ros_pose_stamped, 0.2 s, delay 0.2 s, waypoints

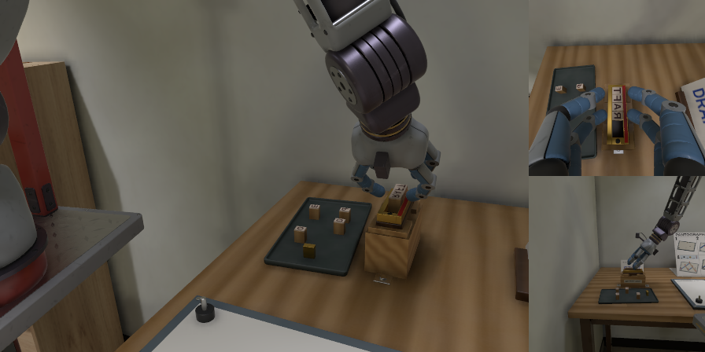R 774 304 903, 11 65 -75, 99 -16 0, 31, tips 18 -24 147, 18 23 147, -18 23 147, -18 -23 147. Base. Camera 776 -327 1148, -29 89 -35, 96 29 -6
pose: {position: {x: 0.7745, y: 0.3042, z: 0.9030}, orientation: {x: -0.713, y: -0.605, z: -0.270, w: 0.229}}
gripper: {position: 0.0312}
thumb: {thumb_x: 0.0184, thumb_y: -0.0237, thumb_z: 0.1468}
index: {index_x: 0.0184, index_y: 0.0235, index_z: 0.1468}
middle: {middle_x: -0.0184, middle_y: 0.0228, middle_z: 0.1468}
ring: {ring_x: -0.0184, ring_y: -0.0227, ring_z: 0.1469}
base: {forward: 0.0000, left: 0.0000, turn_left: 0.000}

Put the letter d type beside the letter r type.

pose: {position: {x: 0.7740, y: 0.3043, z: 0.9128}, orientation: {x: -0.712, y: -0.607, z: -0.273, w: 0.225}}
gripper: {position: 0.0323}
thumb: {thumb_x: 0.0184, thumb_y: -0.0242, thumb_z: 0.1468}
index: {index_x: 0.0184, index_y: 0.0243, index_z: 0.1468}
middle: {middle_x: -0.0184, middle_y: 0.0238, middle_z: 0.1470}
ring: {ring_x: -0.0184, ring_y: -0.0234, ring_z: 0.1472}
base: {forward: -0.0001, left: -0.0002, turn_left: 0.000}
